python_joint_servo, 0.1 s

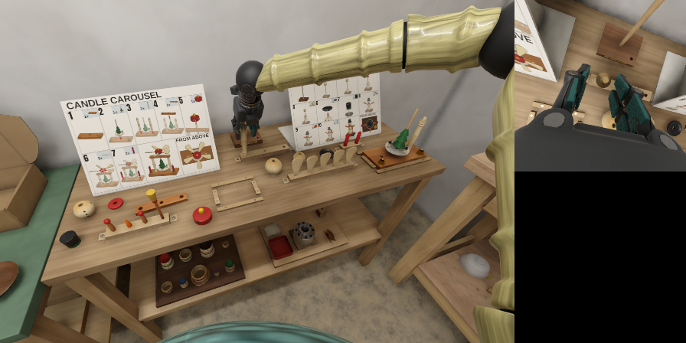R joints 119 20 62 99 94 55 56, 810 78 960, 39 16 -91, 38 -93 0, 44. Torso joints 537. Base. Head 3 43. Camera 133 3 1391, 73 3 -68, 5 -100 0
arm.servo_j([2.082, 0.348, 1.079, 1.728, 1.641, 0.953, 0.972])
arm.gripper.move(0.044)
torso.move(0.537)
base.move(0.000, 0.000, 0.000)
head.move(0.045, 0.747)

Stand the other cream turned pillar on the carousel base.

arm.gripper.move(0.004)
